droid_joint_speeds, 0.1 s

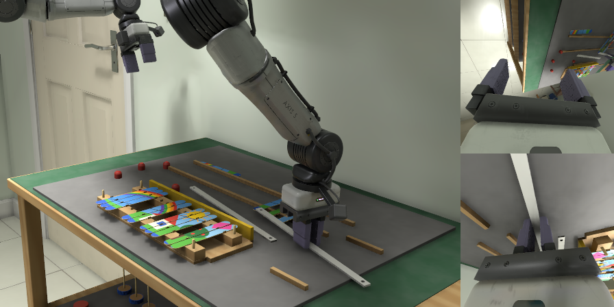R joints 3 47 -45 66 56 -45 94, 291 -468 25, -1 4 -100, -100 -8 0, 14. L joints -33 24 14 122 50 -84 15, 223 330 235, 10 -38 -92, 22 -89 40, 94. Torso joints 658. Base. Camera -268 -1322 492, 41 87 -29, 91 -42 1

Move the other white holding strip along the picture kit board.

[-0.04, 0.09, 0.02, 0.17, -0.02, -0.06, 0.09, 0.87, 0.00, 0.00, 0.00, 0.00, 0.00, 0.00, 0.00, 0.00, 0.001, 0.000, 0.000, 0.00]
